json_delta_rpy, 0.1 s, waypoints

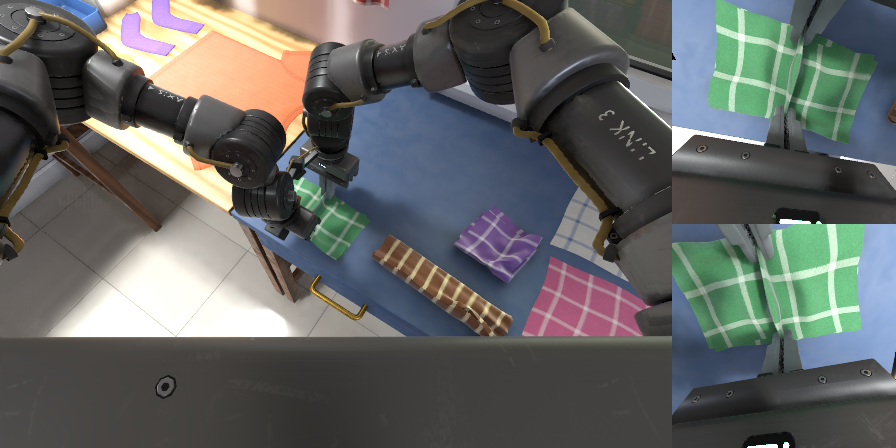R 522 18 797, -7 5 -100, 54 84 0, 3. L 435 72 800, 25 -16 -96, -54 -84 0, 3. Base. Head 0 62. Camera 116 0 1409, 47 0 -88, 0 -100 0

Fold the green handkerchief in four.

{"right": {"position": {"x": -0.1, "y": -0.7, "z": 23.1}, "rotation": {"roll": 0.0, "pitch": 0.2, "yaw": 0.3}, "grip": 0.00}, "left": {"position": {"x": -0.4, "y": 0.2, "z": 21.4}, "rotation": {"roll": 0.0, "pitch": 0.1, "yaw": 0.1}, "grip": 0.00}, "head": {"pan": -0.2, "tilt": 0.0}}
